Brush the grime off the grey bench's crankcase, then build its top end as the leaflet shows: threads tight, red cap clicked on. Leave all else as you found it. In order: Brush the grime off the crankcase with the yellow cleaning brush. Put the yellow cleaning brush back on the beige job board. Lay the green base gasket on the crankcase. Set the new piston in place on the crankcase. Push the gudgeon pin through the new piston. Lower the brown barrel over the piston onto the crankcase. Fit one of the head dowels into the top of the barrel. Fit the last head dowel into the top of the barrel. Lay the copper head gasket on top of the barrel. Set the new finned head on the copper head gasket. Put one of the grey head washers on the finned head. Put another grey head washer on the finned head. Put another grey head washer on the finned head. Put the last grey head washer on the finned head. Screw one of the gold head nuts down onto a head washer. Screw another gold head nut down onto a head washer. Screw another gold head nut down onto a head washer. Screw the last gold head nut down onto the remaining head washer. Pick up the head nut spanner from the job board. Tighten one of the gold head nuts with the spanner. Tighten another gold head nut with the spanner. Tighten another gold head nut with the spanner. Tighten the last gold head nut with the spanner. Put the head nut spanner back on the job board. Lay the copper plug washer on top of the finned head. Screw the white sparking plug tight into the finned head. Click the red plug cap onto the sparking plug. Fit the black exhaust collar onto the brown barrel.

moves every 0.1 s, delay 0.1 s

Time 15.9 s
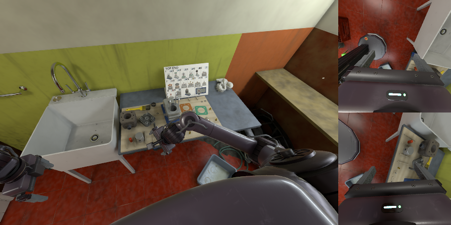C551 R484655327461589523443457570110e585603299 L384637277500600500463500593110e372551207 E478550

R520494510500494493500e506466529
R526496512499496492500e507465525
R530495514499497492500e508464520
R535494515498499491500e509465516
R538493516498502491500e509465513
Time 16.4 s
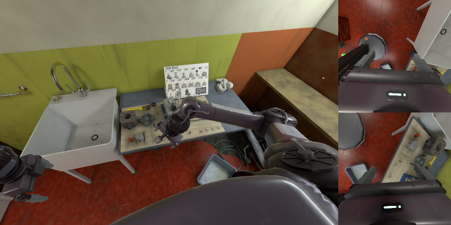C551 R497652334472594518431467564110e590583312 L384637277500600500463500593110e372551207 E478550

R540493516497504492500e511467508
R541491514497505492500e512470504
R542490512497506492500e511471502
R541489511497508493500e510472500
R539488509496509494500e512475497
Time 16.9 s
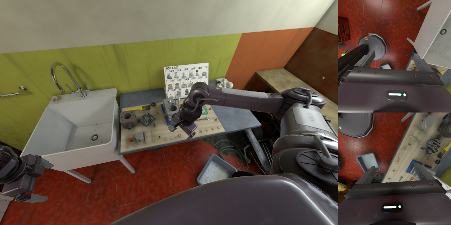C551 R519648342489598515433482572110e597565313 L384637277500600500463500593110e372551207 E478550

R537488506496509495500e511479495
R535489504496509496500e510482494
R532490502496509497500e510484493
R528490500496509498500e509486493
R525491499496509499500e508489493
